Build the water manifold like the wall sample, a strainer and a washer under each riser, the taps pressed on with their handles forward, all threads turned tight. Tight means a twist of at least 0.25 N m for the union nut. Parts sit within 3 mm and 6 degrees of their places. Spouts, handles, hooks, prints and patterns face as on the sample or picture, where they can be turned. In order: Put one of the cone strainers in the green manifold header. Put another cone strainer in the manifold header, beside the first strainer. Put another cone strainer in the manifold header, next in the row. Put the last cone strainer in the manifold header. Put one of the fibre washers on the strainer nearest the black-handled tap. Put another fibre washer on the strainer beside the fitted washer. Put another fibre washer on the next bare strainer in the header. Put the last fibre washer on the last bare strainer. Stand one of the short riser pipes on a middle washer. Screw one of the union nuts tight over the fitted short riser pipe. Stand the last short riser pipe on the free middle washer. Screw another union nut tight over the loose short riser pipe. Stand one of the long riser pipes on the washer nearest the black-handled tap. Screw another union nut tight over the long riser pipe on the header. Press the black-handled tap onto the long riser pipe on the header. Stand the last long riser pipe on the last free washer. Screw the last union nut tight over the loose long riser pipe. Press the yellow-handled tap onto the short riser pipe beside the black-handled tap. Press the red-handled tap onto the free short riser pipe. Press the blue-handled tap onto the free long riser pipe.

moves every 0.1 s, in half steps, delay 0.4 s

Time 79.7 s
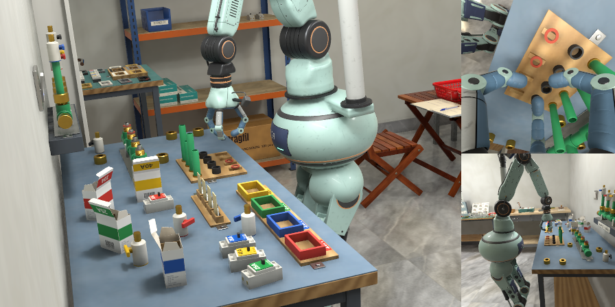C519 R489632666500600501404500471033t500476633i521512633m479512633e518490694

R500500500
hold
R500508500
R500522500
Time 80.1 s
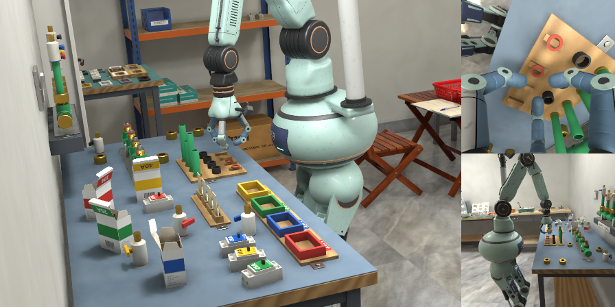C519 R490637666500600500404500471033t500476633i521512633m479512633e513494690

R500534500
R498544499
R498540499
R500528500
R502516501
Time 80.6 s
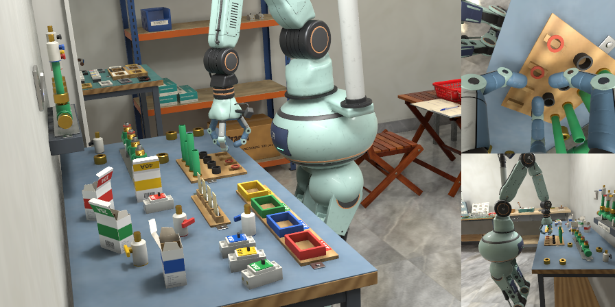C519 R490639666500600500404500471033t500476633i521512633m479512633e512495689

R502506501
hold
R500500500
hold
